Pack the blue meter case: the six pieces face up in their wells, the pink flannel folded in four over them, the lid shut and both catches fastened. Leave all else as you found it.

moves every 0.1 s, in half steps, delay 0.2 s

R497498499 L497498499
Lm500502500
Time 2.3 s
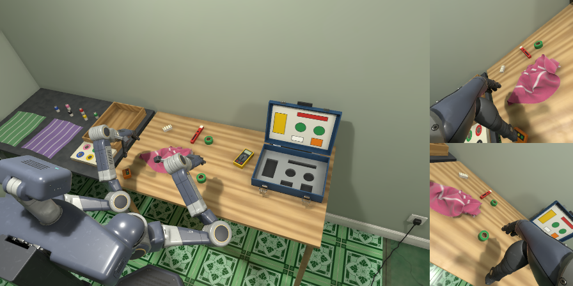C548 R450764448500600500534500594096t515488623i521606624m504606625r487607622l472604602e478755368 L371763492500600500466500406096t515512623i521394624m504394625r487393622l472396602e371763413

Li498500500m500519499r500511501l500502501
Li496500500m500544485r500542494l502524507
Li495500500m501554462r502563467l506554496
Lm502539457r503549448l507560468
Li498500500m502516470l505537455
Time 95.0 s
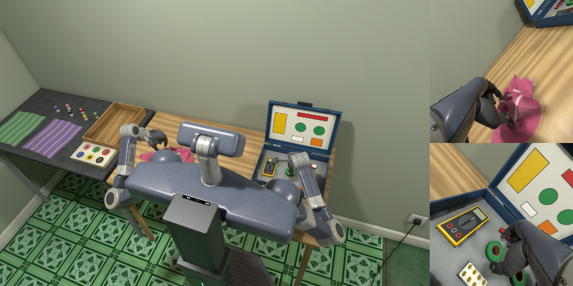C548 R567798470500600501512499599039t515510624i515584625m506543574r490540566l479539560e586777375 L406775498500600500434500425017t515475624i515431626m507456574r490459566l479461560e373761414

R490486491500494500500 L522496495500506500500e508512514
R477468481500486500500 L545494495500510500500e519526531
R465452473500478500500 L571490493500516500500e527534545
R455440469500474500500 L589488492500522500500e523522551
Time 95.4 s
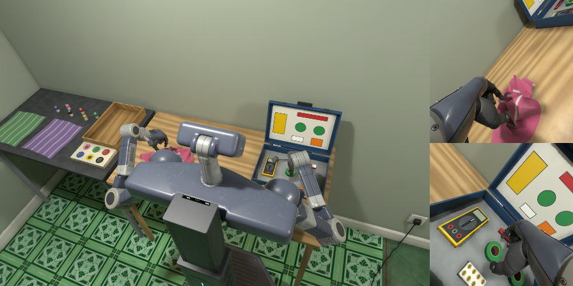C548 R565796469500600500509500600039t515510624i515584625m506543574r490540566l479539560e587775375 L410775497500600500431500427017t515475624i515431626m507456574r490459566l479461560e375763418

R446430463500470500500 L603486488500524500500e511504554
R443426460498466501500 L606486490500526500500e506492558
R448432463498468501500 L599488490500524500500e509488559
R455442469500474500500 L587490491500520500500e511488554
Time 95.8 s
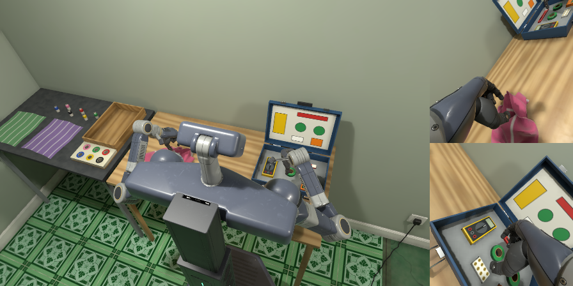C548 R555782462500600501488499599039t515510624i515584625m506543574r490540566l479539560e592769378 L430772496500600500420500439017t515475624i515431626m507456574r490459566l479461560e379765430

R467456477500480500500 L563492492502516499500e508490542
R479470485498486501500 L541492494501510497500
R488484492 L520496496499504498500
L506498498
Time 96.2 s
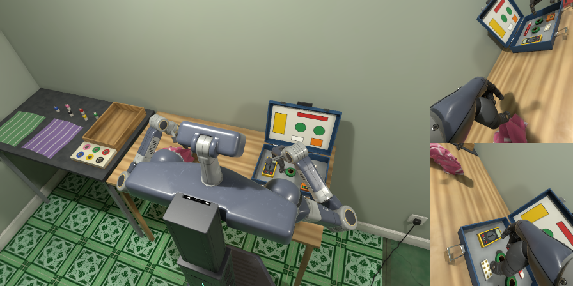C548 R547771456501600500470500595039t515510624i515584625m506543574r490540566l479539560e596764384 L447770495500600500413500451017t515475624i515431626m507456574r490459566l479461560e380763439

hold
R501500497
hold
hold
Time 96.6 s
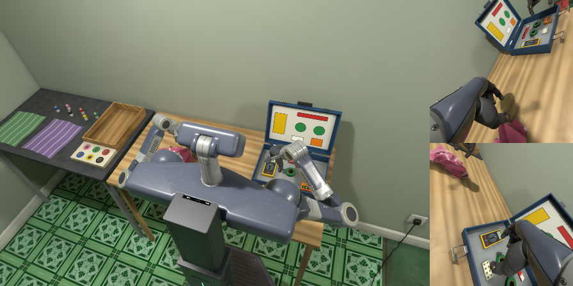C548 R546770456500600500469500595039t515510624i515584625m506543574r490540566l479539560e596763384 L448770495500600500412500452017t515475624i515431626m507456574r490459566l479461560e380763440

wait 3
Lt500501500i500498500
Lt499509502i500489502m499500509
Lt499522501i502477501m498487533
Lt500530499i506470499m497463547
Lt501526497i506477497m500442537
